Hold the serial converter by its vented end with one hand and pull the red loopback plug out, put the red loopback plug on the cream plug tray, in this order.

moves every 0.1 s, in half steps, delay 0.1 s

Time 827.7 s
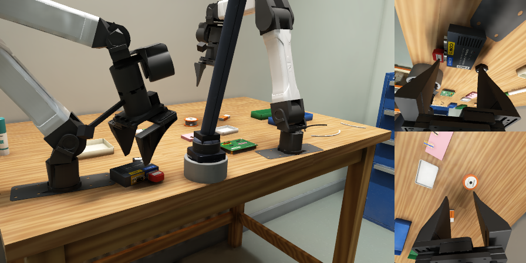C516 R506543530480597487404484523048 L466567424521594527425498566075

L502542511504492500475
L506528510
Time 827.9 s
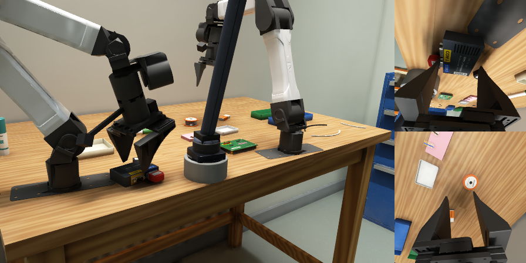C516 R506543530480597487404484523048 L465571424520594527424497565071

hold
hold
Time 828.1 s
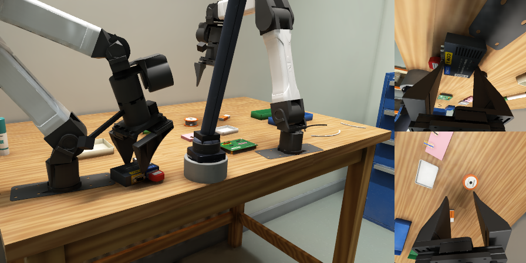C516 R506543530480597487404484523048 L466572424520594527424498565059

L505516508504492500500
L514508503504482500500
L527500497504466500500
L543496489506446498500
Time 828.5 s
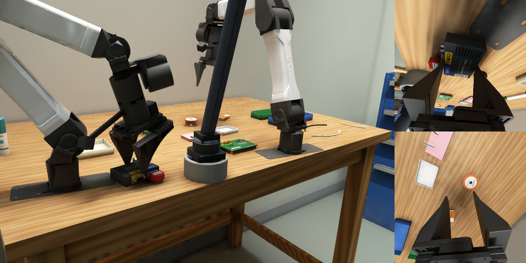C516 R506543530480597487404484523048 L466572424520594527423497564059

L550494482505432497500
L550494478504428495500
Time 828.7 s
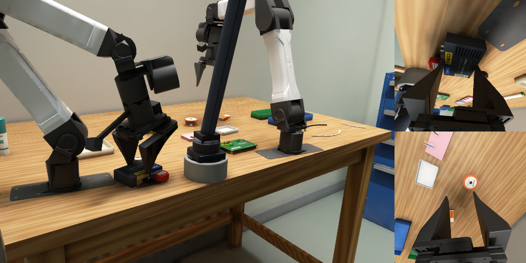C516 R506543530480597487404484523048 L469571423516594531418496557059

L541498479502430496516
L526500486501444497500
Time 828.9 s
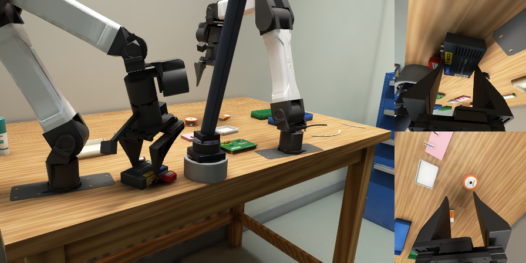C516 R506543530480597487404484523048 L473571421512593534410496544059

hold
hold
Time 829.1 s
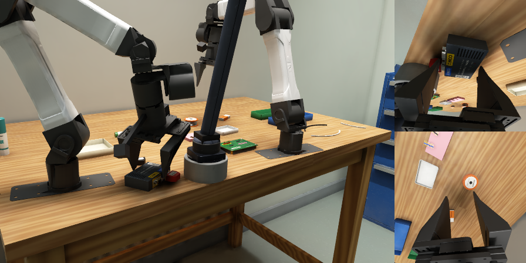C516 R506543530480597487404484523048 L475572419508594534406496533075

L506490501504486495500
L504470495512492490500
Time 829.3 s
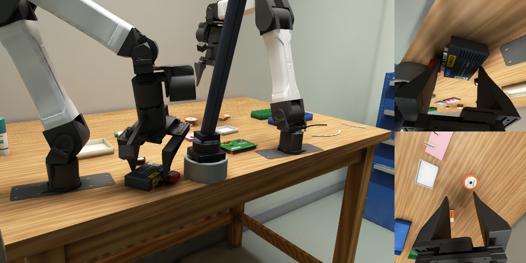C516 R506543530480597487404484523048 L475572419507594534404497528075

L498450482525494487500
L490438461541496483500
